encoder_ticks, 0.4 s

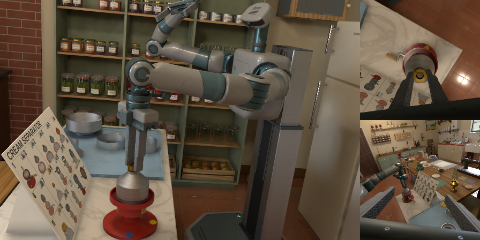R joints 94 30 -23 130 -94 91 61, 464 -52 598, 55 77 -33, 73 -63 -27, 128. L joints 95 55 -86 55 -93 98 -154, 677 613 194, 0 0 -100, -46 89 0, 33. Torso joints 646. Base. Camera 801 1526 601, -25 -93 -28, -97 23 9
3112,2388,1789,3529,974,3085,2743,128,3131,2679,1071,2672,994,3165,300,33,646,0,0,2048

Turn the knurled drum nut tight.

3112,2388,1789,3528,974,3086,2743,128,3130,2679,1072,2672,994,3165,289,44,645,0,0,2048
